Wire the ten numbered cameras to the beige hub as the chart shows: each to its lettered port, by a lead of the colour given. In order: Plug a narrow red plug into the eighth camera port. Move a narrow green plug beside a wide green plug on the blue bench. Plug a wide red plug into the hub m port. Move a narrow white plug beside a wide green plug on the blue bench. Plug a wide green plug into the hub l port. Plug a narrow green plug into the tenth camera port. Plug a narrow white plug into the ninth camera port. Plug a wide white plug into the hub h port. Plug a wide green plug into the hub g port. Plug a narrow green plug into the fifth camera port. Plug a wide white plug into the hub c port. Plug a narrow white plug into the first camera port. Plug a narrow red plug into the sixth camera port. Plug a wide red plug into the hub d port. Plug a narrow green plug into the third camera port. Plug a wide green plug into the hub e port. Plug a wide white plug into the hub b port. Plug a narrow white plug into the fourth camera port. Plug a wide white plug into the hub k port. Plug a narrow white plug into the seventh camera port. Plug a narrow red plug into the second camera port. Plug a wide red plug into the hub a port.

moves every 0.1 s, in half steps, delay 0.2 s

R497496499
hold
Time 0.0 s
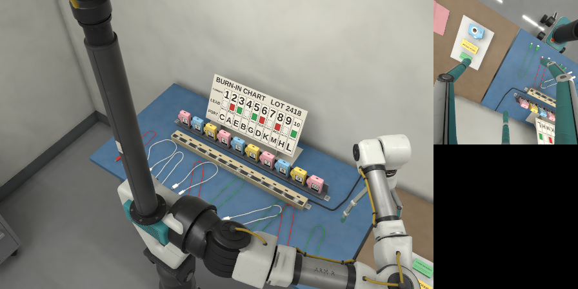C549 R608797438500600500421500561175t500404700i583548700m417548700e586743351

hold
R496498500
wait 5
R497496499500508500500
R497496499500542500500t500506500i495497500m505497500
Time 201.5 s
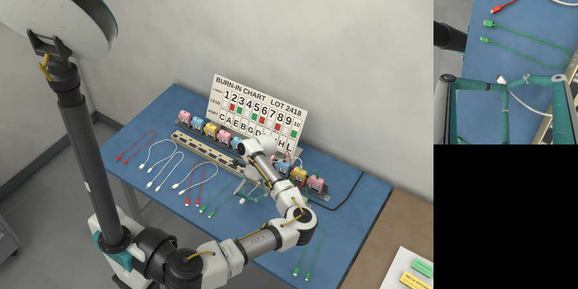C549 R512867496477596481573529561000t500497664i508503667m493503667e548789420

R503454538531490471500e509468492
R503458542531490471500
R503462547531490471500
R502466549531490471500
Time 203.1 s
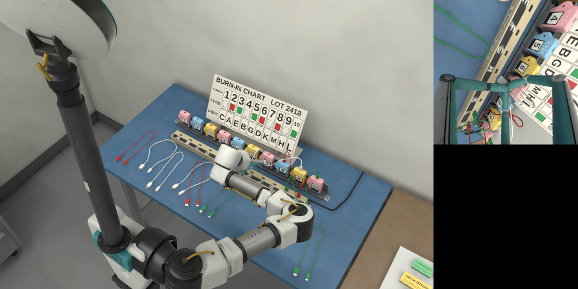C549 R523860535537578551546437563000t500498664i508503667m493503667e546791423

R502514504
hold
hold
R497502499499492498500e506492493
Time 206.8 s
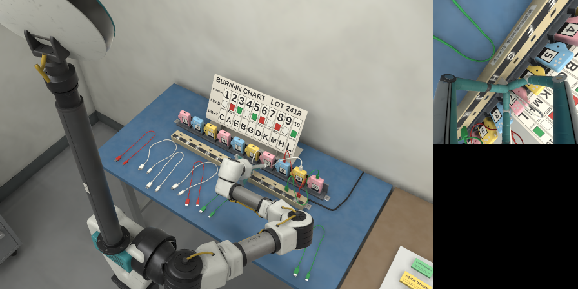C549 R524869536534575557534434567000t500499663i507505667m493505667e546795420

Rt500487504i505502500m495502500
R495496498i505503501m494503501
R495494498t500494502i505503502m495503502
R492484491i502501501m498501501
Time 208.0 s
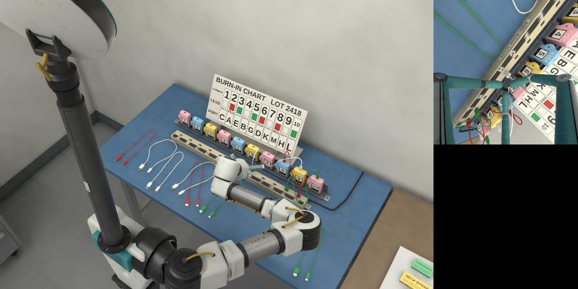C549 R519855518530582549537443573016t500486668i513507668m487507668e553784411

R542482386469500518500e530456408
R544486387468498516500e524456411
R546490390468498516500
R548494390468500516500
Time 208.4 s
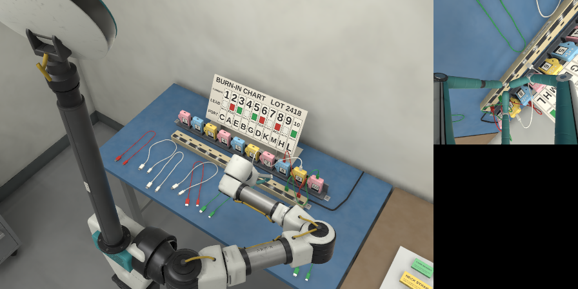C549 R526852497520592533542462582016t500486668i513507668m487507668e558777395

R550498391468500516500
R553502392468500516500
R553506392469500518500
R556508393470500517500e499488428
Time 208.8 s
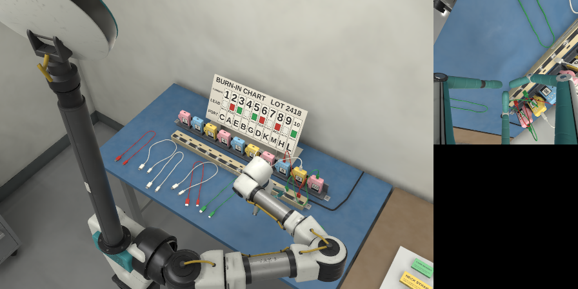C549 R534852478512598517544479588016t500486668i513507668m487507668e560773380

R556510394470500516500e498490435
R556516394470500516500e496494447
R555524397468500516500
R556530399468500516500
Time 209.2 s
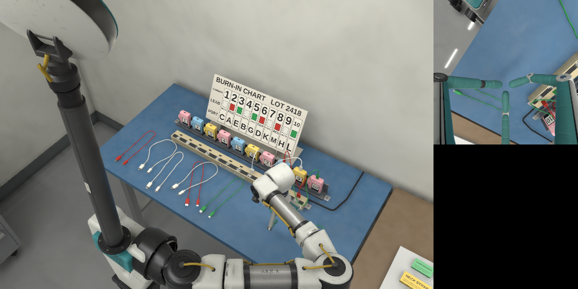C549 R543854458501600499545500590016t500486668i513507668m487507668e560771368

R555536402468498516500
R551552408470498516500
R545564419472500515500
R533568442480500509500
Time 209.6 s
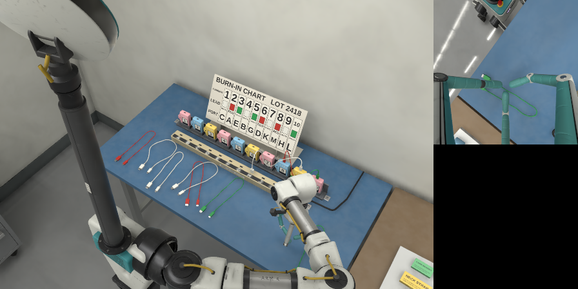C549 R553860439490598480543522588016t500486668i513507668m487507668e560773362

R518560466489500505500
R506538484e500508504
hold
hold
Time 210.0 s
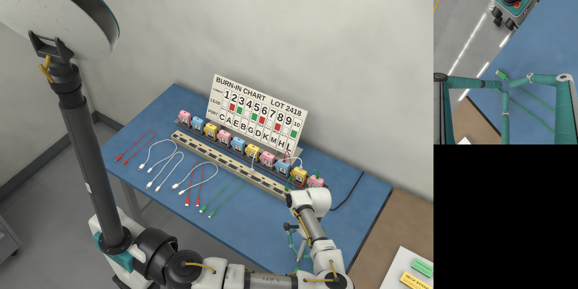C549 R559873428484594469541535584016t500486668i513507668m487507668e560777363

hold
hold
Rt500501503
hold
Rt500492504
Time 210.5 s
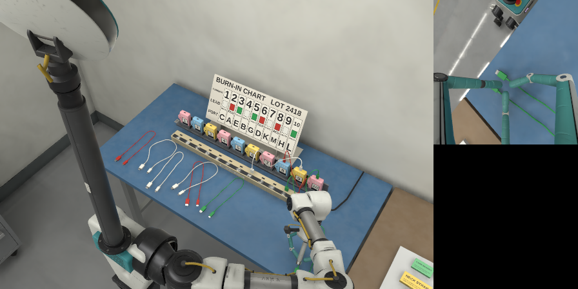C549 R559873428485594469541534584016t500486668i513507668m487507668e560776363

Rt500492504
Rt500492504
Rt500492503
Rt500491503
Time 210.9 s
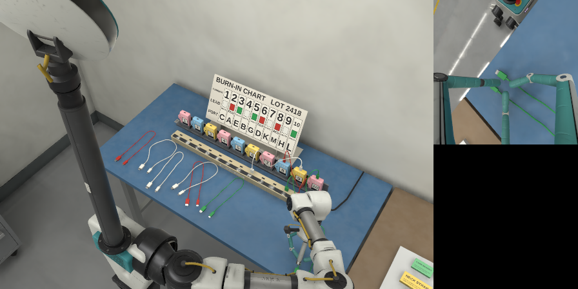C549 R559873428485594469541534584021t500479673i513507668m487507668e560776363

Rt500491503
Rt500491503
Rt500491502
Rt500493502
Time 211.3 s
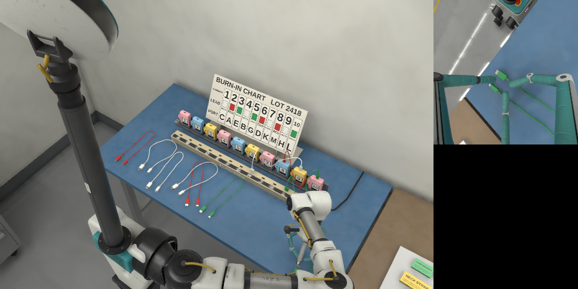C549 R559873428485594469541534584029t500466678i513507668m487507668e560776363

Rt500495502
Rt500496502
R495502498t500496502
R488528488t500496502
